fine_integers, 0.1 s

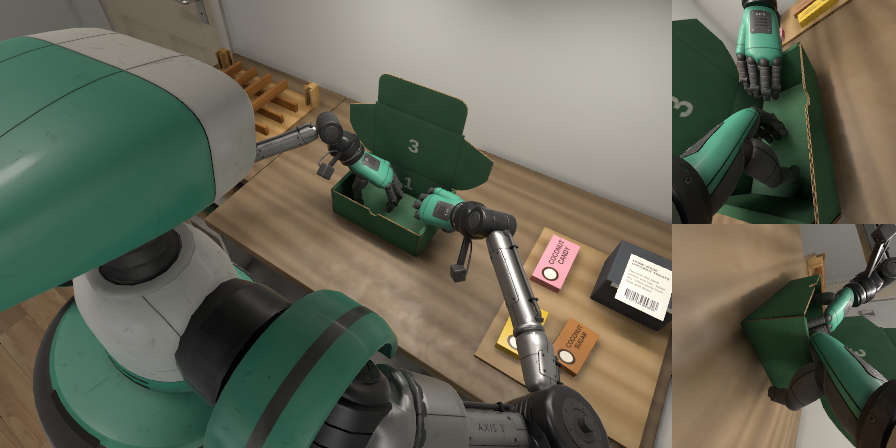R 551 -111 888, 60 9 -80, -12 99 2, 45, tips 17 17 124, 21 78 126, 4 76 126, -13 74 122, -29 78 110. L 518 37 878, 0 0 -100, -37 93 0, 51, tips 15 -13 124, 21 -79 126, 4 -80 125, -12 -81 121, -28 -83 109. Base. Camera -38 -303 1610, 48 40 -78, 59 -80 -5
55058,-11108,88830,-1443,24905,794,4507,1702,1695,12439,2140,7755,12583,441,7649,12552,-1277,7444,12188,-2853,7815,10996,51810,3711,87756,-5886,30851,35,5146,1504,-1319,12422,2085,-7920,12552,409,-8009,12528,-1207,-8088,12130,-2781,-8319,10890,0,0,0

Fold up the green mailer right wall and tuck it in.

54587,-11262,90854,-1369,24833,484,5707,1541,1034,12449,2116,8180,12565,443,8269,12558,-1276,8309,12177,-2727,8490,10918,51727,3840,86628,-5864,30947,500,5392,1514,-1311,12425,2164,-8188,12608,338,-8222,12624,-1208,-8003,12134,-2728,-8367,10902,0,1,-2
